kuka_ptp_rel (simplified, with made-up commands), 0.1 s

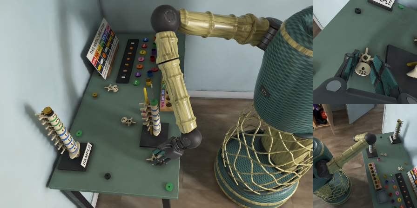R joints 112 7 45 113 -122 -68 136, 712 34 34, 61 -21 -77, -32 -95 1, 40. Torso joints 567. Base. Camera 800 554 1063, -13 -63 -77, -96 28 -7

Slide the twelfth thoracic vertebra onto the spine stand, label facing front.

PTP_REL {A1 0.45, A2 0.13, A3 0.19, A4 0.22, A5 0.39, A6 -0.02, A7 -0.24}
GRIP(29.9)
